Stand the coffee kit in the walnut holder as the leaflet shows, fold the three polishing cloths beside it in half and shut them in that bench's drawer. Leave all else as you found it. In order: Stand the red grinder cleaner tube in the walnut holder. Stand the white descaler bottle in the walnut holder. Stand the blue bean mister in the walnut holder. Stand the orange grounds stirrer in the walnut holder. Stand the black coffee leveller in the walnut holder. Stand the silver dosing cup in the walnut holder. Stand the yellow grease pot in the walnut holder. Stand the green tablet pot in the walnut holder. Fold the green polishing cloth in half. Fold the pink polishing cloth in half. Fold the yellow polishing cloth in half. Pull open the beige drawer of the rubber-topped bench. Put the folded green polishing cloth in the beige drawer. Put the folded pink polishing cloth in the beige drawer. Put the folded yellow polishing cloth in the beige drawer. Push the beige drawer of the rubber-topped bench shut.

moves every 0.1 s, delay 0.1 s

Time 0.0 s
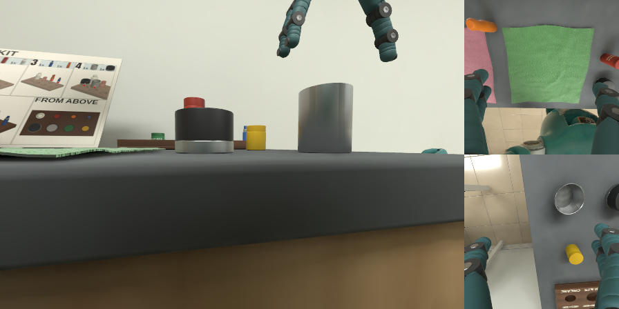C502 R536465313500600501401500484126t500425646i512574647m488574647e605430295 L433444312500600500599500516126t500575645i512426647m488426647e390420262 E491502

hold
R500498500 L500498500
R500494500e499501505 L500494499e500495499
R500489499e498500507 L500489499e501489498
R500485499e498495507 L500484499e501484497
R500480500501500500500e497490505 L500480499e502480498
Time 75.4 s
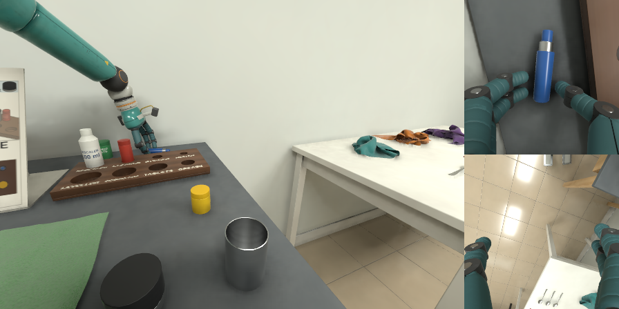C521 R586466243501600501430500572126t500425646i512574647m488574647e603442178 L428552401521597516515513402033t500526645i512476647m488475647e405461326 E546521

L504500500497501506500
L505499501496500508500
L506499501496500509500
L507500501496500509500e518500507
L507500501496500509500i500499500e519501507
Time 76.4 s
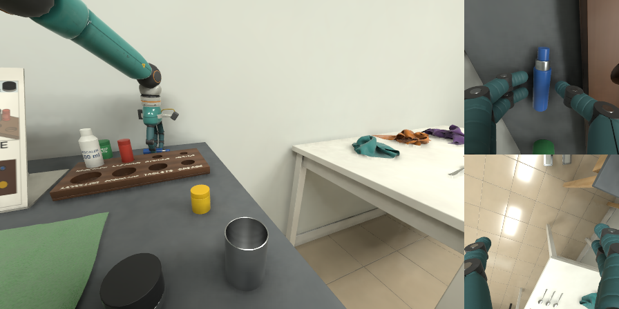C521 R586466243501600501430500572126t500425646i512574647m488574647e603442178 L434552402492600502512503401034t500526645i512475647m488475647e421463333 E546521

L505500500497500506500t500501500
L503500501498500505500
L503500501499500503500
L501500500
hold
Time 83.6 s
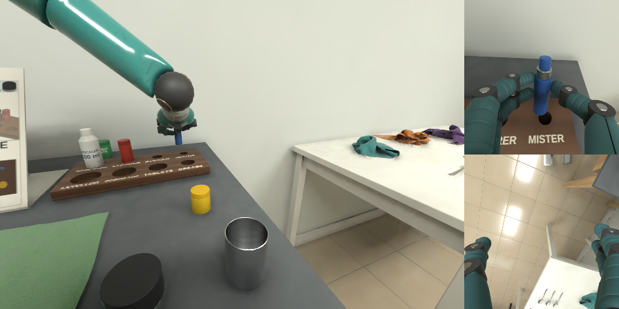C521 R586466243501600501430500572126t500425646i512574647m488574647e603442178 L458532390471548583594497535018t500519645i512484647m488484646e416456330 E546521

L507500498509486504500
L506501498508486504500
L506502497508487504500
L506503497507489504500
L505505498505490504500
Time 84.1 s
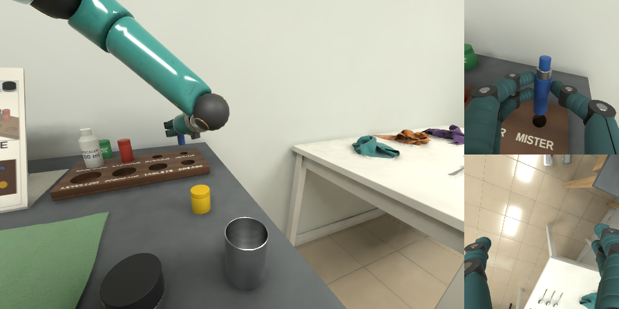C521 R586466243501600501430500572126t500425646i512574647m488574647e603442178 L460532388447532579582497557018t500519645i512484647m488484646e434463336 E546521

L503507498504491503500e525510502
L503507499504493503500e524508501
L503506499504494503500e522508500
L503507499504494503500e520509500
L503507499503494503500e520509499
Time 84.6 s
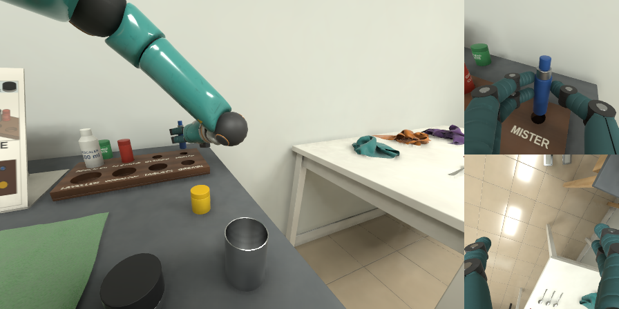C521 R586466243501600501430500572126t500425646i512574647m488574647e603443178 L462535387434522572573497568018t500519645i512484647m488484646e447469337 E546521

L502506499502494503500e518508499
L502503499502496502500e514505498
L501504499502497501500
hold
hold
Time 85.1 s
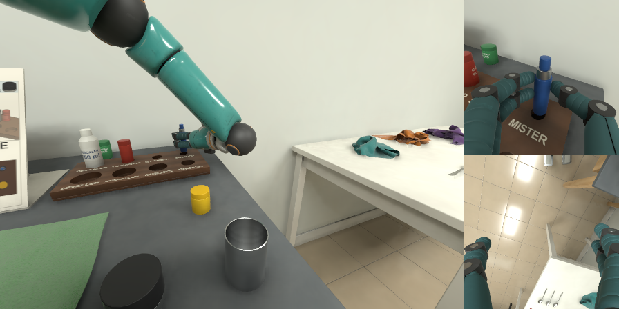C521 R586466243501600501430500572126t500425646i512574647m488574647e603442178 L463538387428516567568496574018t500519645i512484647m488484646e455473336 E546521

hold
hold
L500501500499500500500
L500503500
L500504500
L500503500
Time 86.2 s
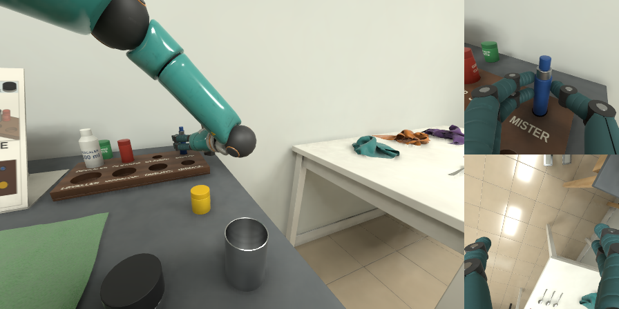C521 R586466243501600501430500572126t500425646i512574647m488574647e603443178 L462539387428517567567498574018t500519645i512484647m488484646e455474336 E546521

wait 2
L500501500
L500502500
L500503500
L500504501
L500504501
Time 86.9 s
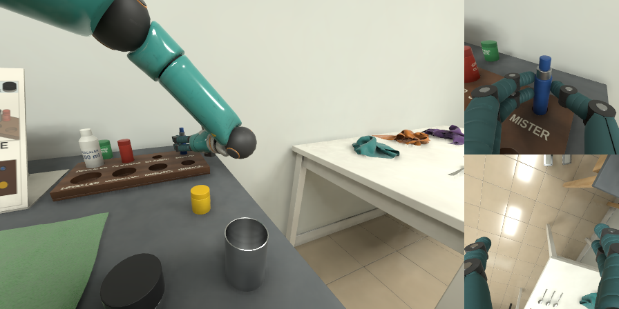C521 R586466243501600501430500572126t500425646i512574647m488574647e603443178 L462540387428517567568498574018t500519645i512484647m488484646e456475336 E546521

L500504500
L500504500
L500504500
L500503500
hold
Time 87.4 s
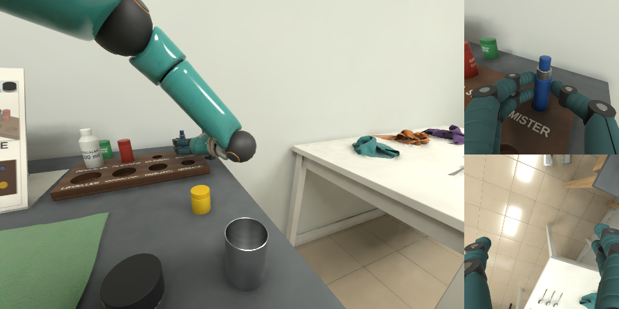C521 R586466243501600501430500572126t500425646i512574647m488574647e603443178 L462543387428517567567498574018t500519645i512484647m488484646e456476336 E546521

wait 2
Lt500497499i500502499m500501500
Lt500501500i500501500m500501500
Lt500502500i500498500m500499500
Lt500503500i500497500m500497500
Lt500503500i500496500m500495500
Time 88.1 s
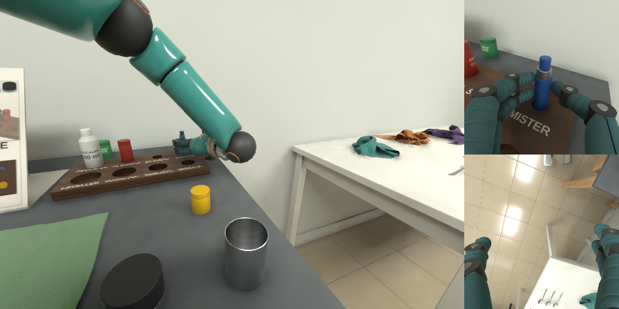C521 R586466243501600501430500572126t500425646i512574647m488574647e603443178 L462543387428517567568498574020t500520645i512483647m488483647e457477336 E546521

Lt500507500i500490500m500491500
Lt500508500i500490500m500491500
Lm500493500
hold
hold
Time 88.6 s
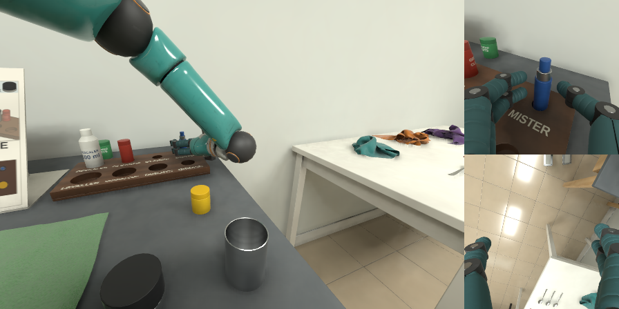C521 R586466243501600501430500572126t500425646i512574647m488574647e603443178 L462543387428517567568498574039t500529645i512473647m488473647e456477336 E546521

hold
hold
L503498496
L508495492499499499500
L513491488498499498500e508491499
L514489484498498498500i500499500m500499500e511485499
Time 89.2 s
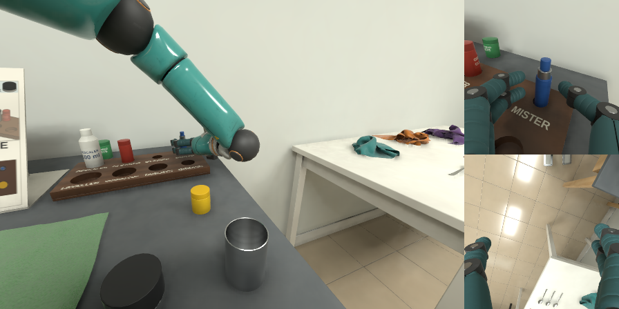C521 R586466243501600501430500572126t500425646i512574647m488574647e603443178 L465541385427519566567498574041t500530645i512471647m488471647e457476336 E546521

L509487476497495497500e511480499
L500487469496492497500t500501500i500498500m500498500e506478499
L488485465497490496500e498475499
L478487461497488496500t500502500i500498500m500498500e492476499
L473488459497487497500e490476499
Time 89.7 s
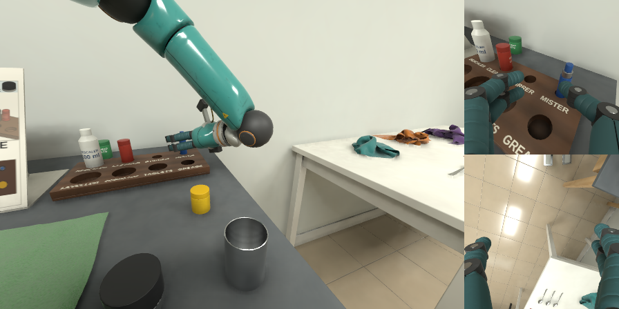C521 R586466243501600501430500572126t500425646i512574647m488574647e603442178 L464534369421527556557498582044t500531645i512470647m488470647e460465335 E546521

L472489459497487497500t500502500i500498500m500498500e485479500
L472490459497486496500m500499500e483481499
L472490459498486496500t500502500m500499500e482481498
L470491460498486496500m500499500e479485498
L467496462498485497500
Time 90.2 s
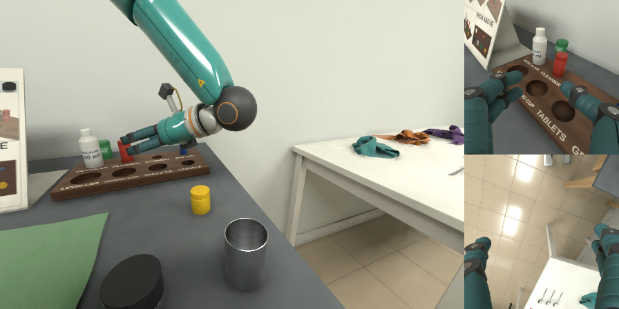C521 R586466243501600501430500572126t500425646i512574647m488574647e603442178 L449528346413534535537499593048t500533645i512468647m488468647e452453335 E546521

L464499465499485498500
L462501467500485499500i500499500
L460505469500485500500
L459507471499485501500
L458508472499485501500
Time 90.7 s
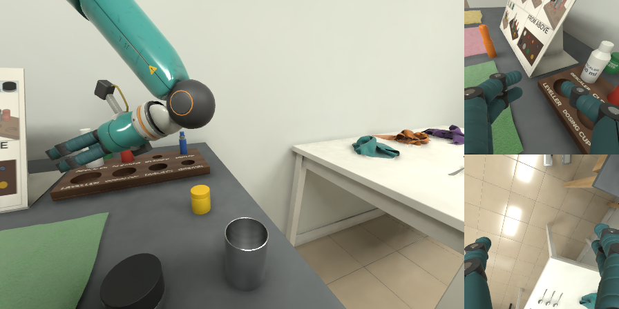C521 R586466243501600501430500572126t500425646i512574647m488574647e603443178 L429529327407537510510500599049t500534645i512467647m488468647e436452334 E546521

L458509473500485501500e467503493
L458509473500485501500e466502491
L458509472500485501500e460504488
L457509472500486501500e455508484
L459509474500487500500e456507480
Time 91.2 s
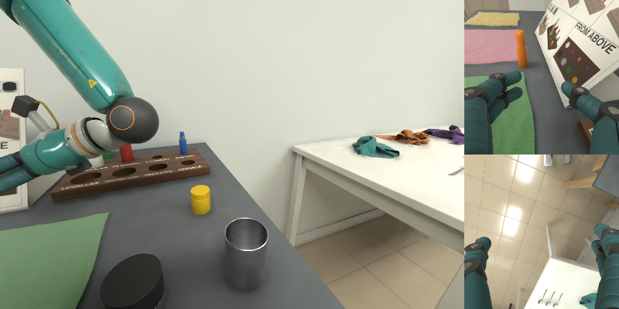C521 R586466243500600501430500572126t500425646i512574647m488574647e603443178 L406533311408535483482500598049t500534645i512467647m488468647e416454330 E546521

L463511478500489500500e463505483
L466512482500492500500e474503485
L471513487e486502491
L476513490500499500500e492503495
L479513492e494505497
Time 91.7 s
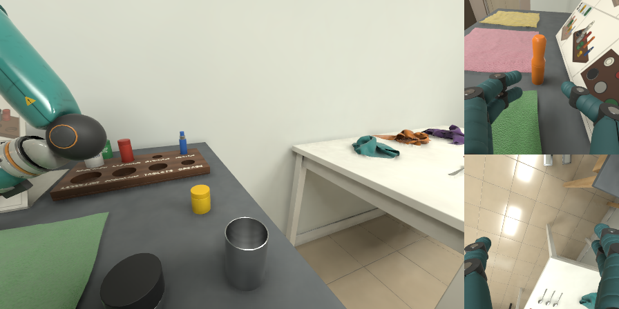C521 R586466243501600501430500572126t500425646i512574647m488574647e603442178 L387539300411534470468500595049t500534645i512467647m488468647e399456322 E546521

L482511494e495505497
L486509496e497504498
L491507497
L496503499
hold
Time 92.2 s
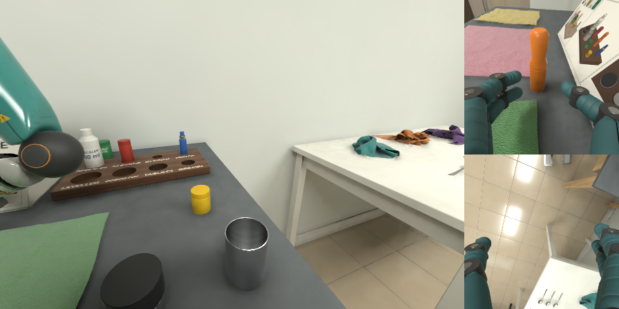C521 R586466243501600501430500572126t500425646i512574647m488574647e603443178 L380544298411534470468500595049t500534645i512467647m488468647e397458321 E546521

hold
hold
L496501498t500499500i500501500
L492501496t500499500
L489501494t500496499i500503499m500503499
L487501493t500497500i500503500m500503500
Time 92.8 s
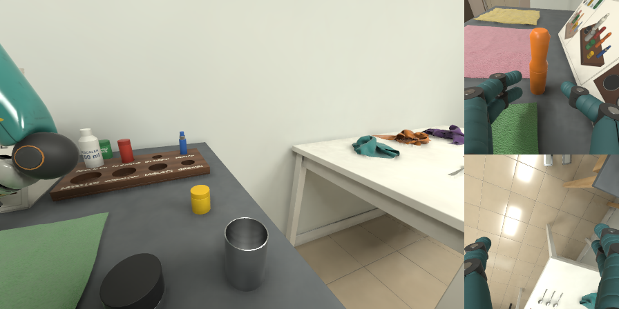C521 R586466243501600501430500572126t500425646i512574647m488574647e603443178 L378545297411535470468500595049t500533645i512468647m488468647e396458320 E546521

L486502493i500503500
L487502494
L489501495t500497500i500502500m500502500
L492501496t500499500i500501500m500501500
L496501497
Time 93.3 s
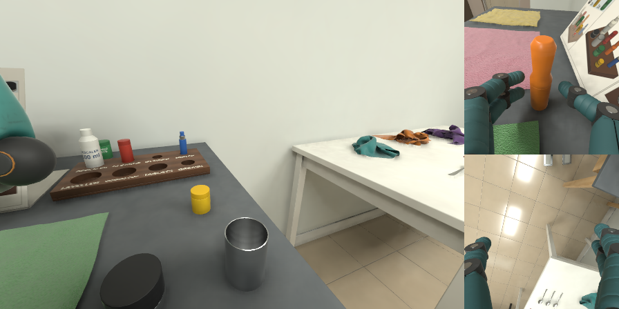C521 R586466243501600501430500572126t500425646i512574647m488574647e603443178 L371546294411534470468500595042t500530645i512471647m488471647e394457318 E546521

Lt500501500
L500500500
hold
hold
L502501501t500496499i500503499m500503499
L503501501t500497500i500503500m500503500
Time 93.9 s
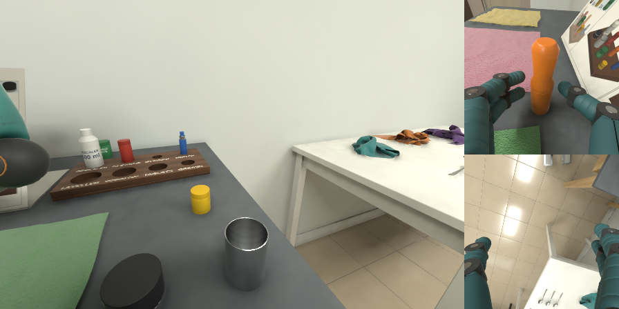C521 R586466243501600501430500572126t500425646i512574647m488574647e603443178 L370546293411535470468500595041t500530645i512472647m488471647e393457317 E546521

L503501501t500498500i500502500m500502500
Lt500496499i500504499m500504499
Lt500499500i500501500m500501500
Lt500496500i500503500m500503500
Lt500497501i500503501m500503501
Lt500497501i500504501m500504501
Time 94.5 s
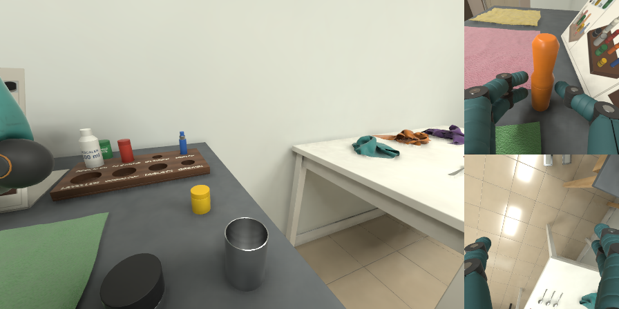C521 R586466243501600501430500572126t500425646i512574647m488574647e603443178 L371546293411535470468500595032t500525645i512476646m488475646e394458318 E546521

Lt500496500i500504500m500504500
Lt500495500i500505500m500505500
Lt500495500i500506500m500505500
Lt500499500i500501500m500501500
Lt500496499i500503499m500503499
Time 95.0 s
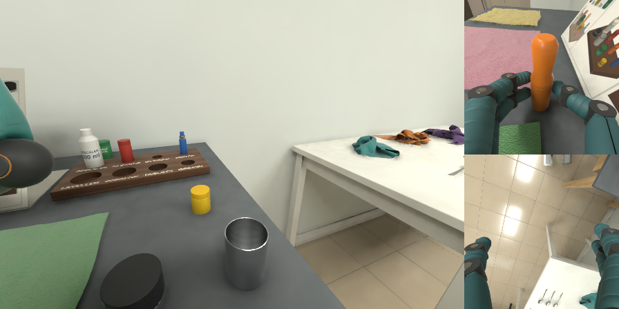C521 R586466243501600501430500572126t500425646i512574647m488574647e603443178 L371546293411535470468500595023t500521646i512481647m488480647e394458318 E546521

Lt500493497i500505498m500505498
hold
Lt500492497i500506498m500506498
hold
hold
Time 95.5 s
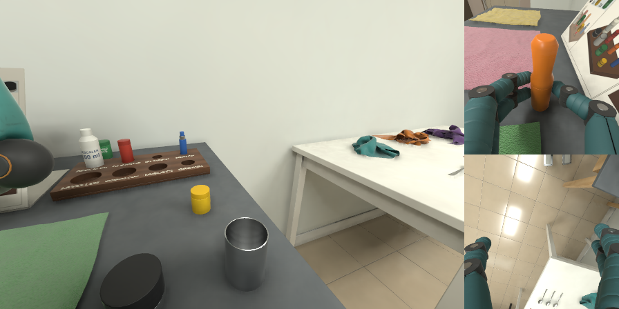C521 R586466243501600501430500572126t500425646i512574647m488574647e603443178 L371546293411535470468500595022t500520645i512481647m488480647e394458318 E546521

L501495500
L502489501
L503484501
L504479501
L509476503500501500500
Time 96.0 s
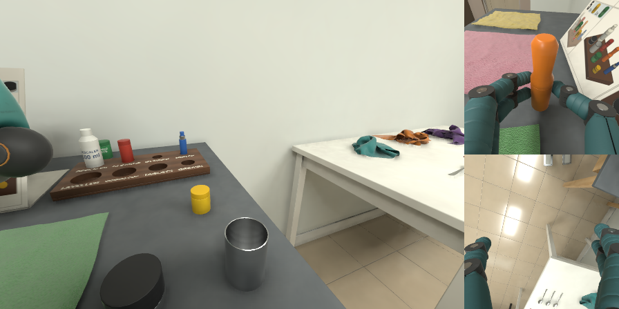C521 R586466243501600501430500572126t500425646i512574647m488574647e603443178 L372542294411535470468500595022t500520645i512481647m488480647e392454315 E546521

L515476507500503501500
L525482512499506501500
L534489516499510500500
L540494519500512500500
L542496520500512501500
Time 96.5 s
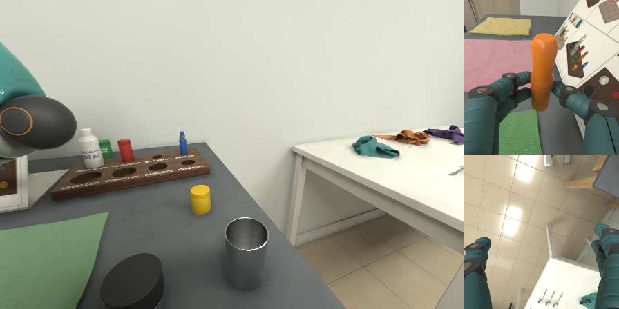C521 R586466243501600501430500572126t500425646i512574647m488574647e603443178 L383532299409535478477500597022t500520645i512481647m488480647e391452314 E546521

L540497519500511501500
L540497519500512500500
L540497520500512500500e539505524
L540497521500512500500e547499523
L540497523500513500500e546496519
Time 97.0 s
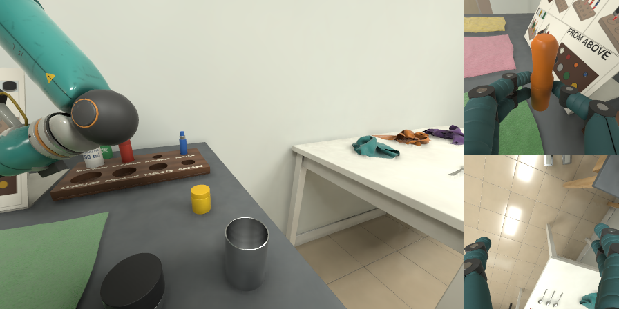C521 R586466243501600501430500572126t500425646i512574647m488574647e603442178 L407529311406534501502500600022t500520645i512481647m488480647e408458327 E546521

L538497525500514500500e543496514
L535498528500515500500e540495510
L532500530500516500500e535495507
L529501532500516500500e528495504
L526501534500517500500e524494502
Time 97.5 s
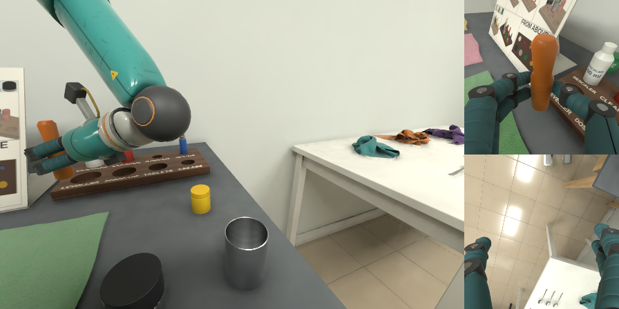C521 R586466243501600501430500572126t500425646i512574647m488574647e603442178 L426529327410534527529500596022t500520645i512481647m488480647e430456334 E546521

L522502535500517500500e517495501
L520503535500517500500e511497501
L519503535500517500500
L519502535501517500500
L519502536501516500500
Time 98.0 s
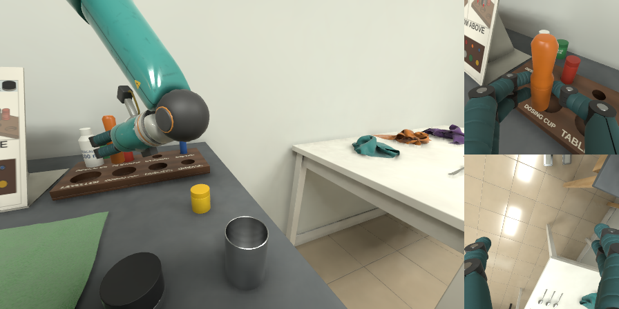C521 R586466243501600501430500572126t500425646i512574647m488574647e603442179 L438530346423534553557500582022t500520645i512481647m488480647e438453335 E546521

L519503536500516500500
L517503535500516500500
L514503534500515500500
L506505532500513500500
L498506530500510500500e483503499
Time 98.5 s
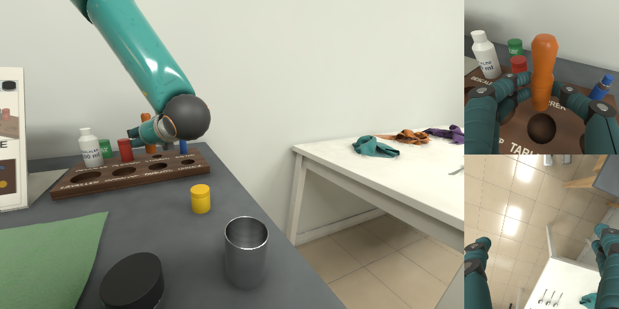C521 R586466243501600501430500572126t500425646i512574647m488574647e603442178 L447532366440534573577500563022t500520645i512481647m488480647e439452335 E546521

L493507526500507500500e478508499
L491507522500504500500e479509498
L492508517500503500500
L494510513
L496511507500502500500
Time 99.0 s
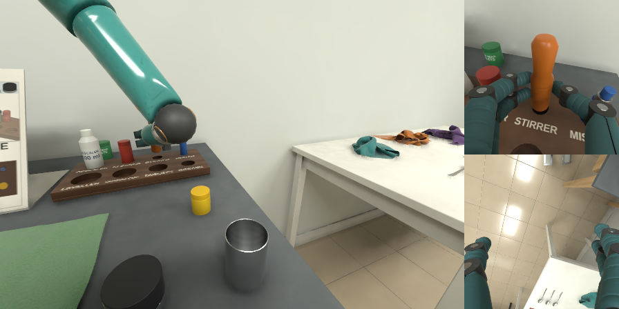C521 R586466243501600501430500572126t500425646i512574647m488574647e603443178 L444537378448534578583500555022t500520645i512481647m488480647e430456334 E546521

L499508502
L500505500
hold
hold
hold
L500502500
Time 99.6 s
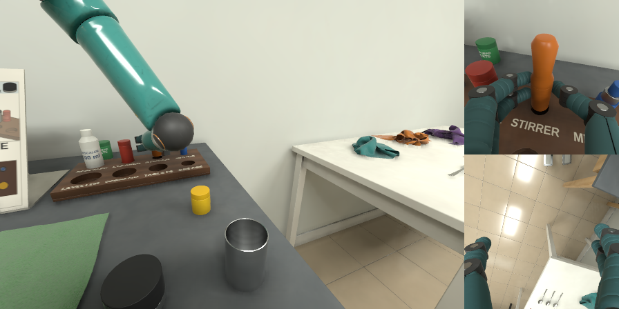C521 R586466243501600501430500572126t500425646i512574647m488574647e603443178 L443540380449534579584500554022t500520645i512481647m488480647e431458335 E546521

L500504500
L500504500
L500503500
hold
hold
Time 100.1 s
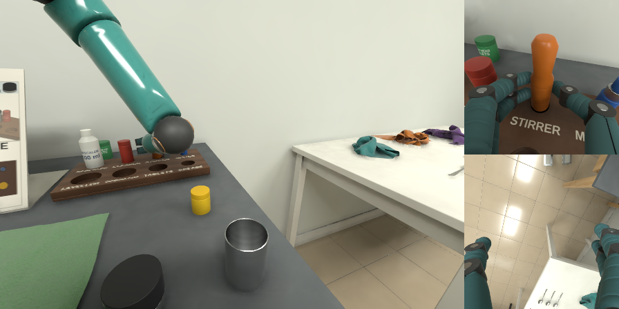C521 R586466243501600501430500572126t500425646i512574647m488574647e603443178 L443542379449534579584500554022t500520645i512481647m488480647e432459335 E546521

hold
L500501500
L500502500
L500502500
L500502500
L500503500
L500504500
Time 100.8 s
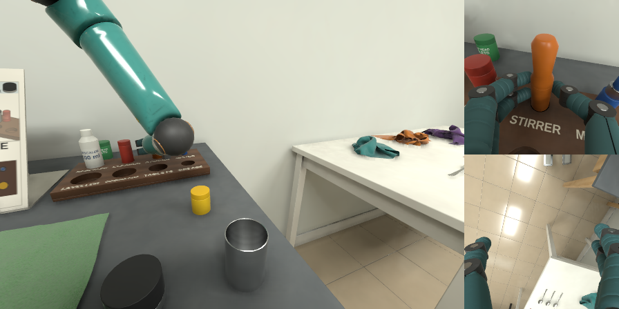C521 R586466243501600501430500572126t500425646i512574647m488574647e603443178 L443543380449534579584500554022t500520645i512481647m488480647e432460335 E546521

L501504500
L501504500
L500504500
L500504499
L500502499
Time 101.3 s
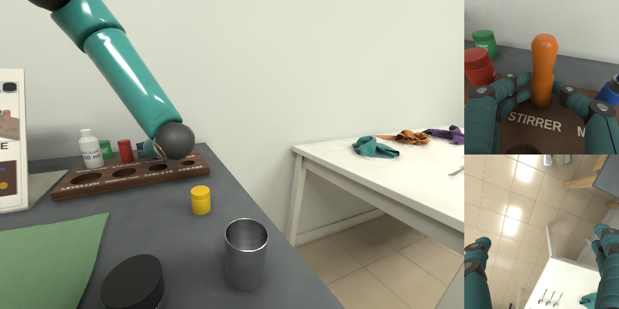C521 R586466243501600501430500572126t500425646i512574647m488574647e603443178 L443545380449534579584500554022t500520645i512481647m488480647e433462336 E546521

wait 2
Lt500496499i500503499m500503499
Lt500501500i500501500m500501500
Lt500502500i500498500m500498500
Lt500502500i500497500m500497500
Lt500503500i500496500m500496500
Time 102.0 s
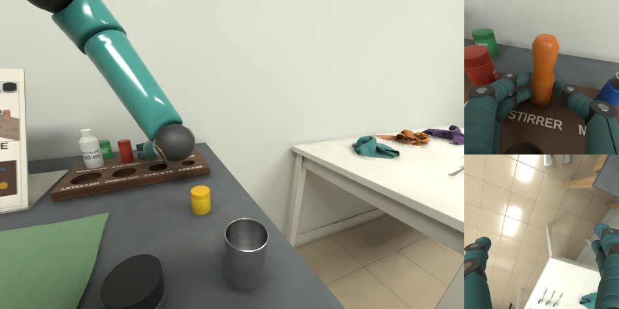C521 R586466243501600501430500572126t500425646i512574647m488574647e603443178 L443545379449534579584500554024t500522646i512481647m488480647e434462336 E546521

Lt500507500i500492500m500492500
Lt500508500i500491500
Lm500495500
hold
Li500499500
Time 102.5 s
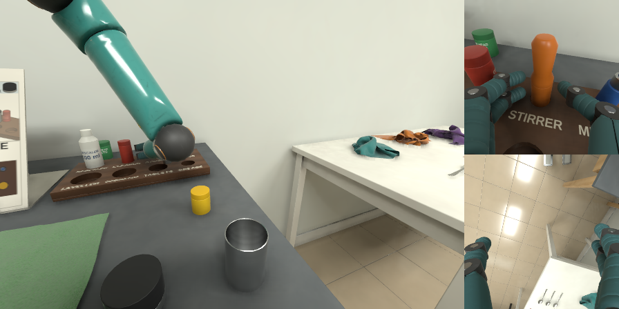C521 R586466243501600501430500572126t500425646i512574647m488574647e603443178 L443545379449534579584500554041t500530646i512471647m488471647e434462336 E546521

hold
hold
hold
L503498496
L506495491499499499500
L509491486498498499500
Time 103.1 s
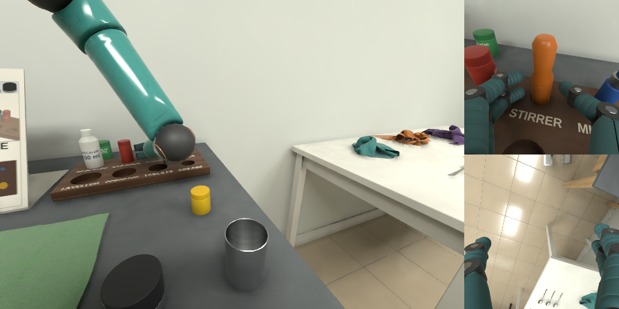C521 R586466243501600501430500572126t500425646i512574647m488574647e603443178 L444545378449534579584500554043t500531646i512470647m488471647e434462336 E546521

L511489483498497499500t500501500i500499500m500499500
L513488478498495498500
L514488473497492497500t500503500i500498500m500497500e511493501
L512489472496488497500
L509491473496484497500t500503500i500497500m500496500
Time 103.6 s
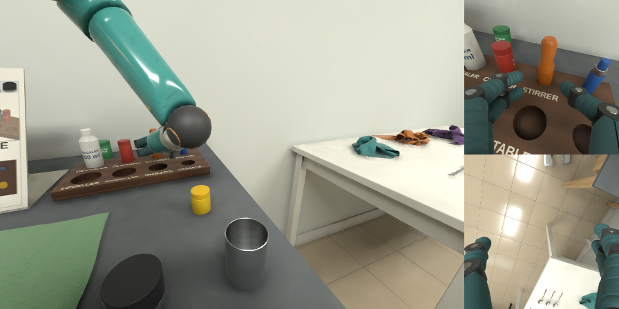C521 R586466243500600501430500572126t500425646i512574647m488574647e603442178 L450538366443540572578500562047t500533646i512469647m488469647e436458336 E546521

L507491474496482496500t500503500i500497500
L506493474496483495500t500503500i500496500m500497500
L507494474496483495500t500503500m500497500
L507493474496482495500t500503500i500496500m500496500e508493499
L507493474497483494500t500503500e509489498
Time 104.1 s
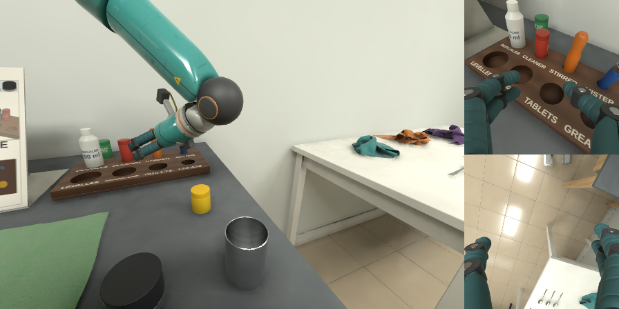C521 R586466243501600501430500572126t500425646i512574647m488574647e603442178 L454534351427550547555500584055t500537646i512465647m488465647e441456336 E546521

L506492474497483494500t500504500i500496500m500496500e509486497
L506493474497483494500e505489498
L506493474498482494500t500504500i500496500m500496500e500493498
L506493473498482494500
L506492474498483494500t500504500i500496500m500496500
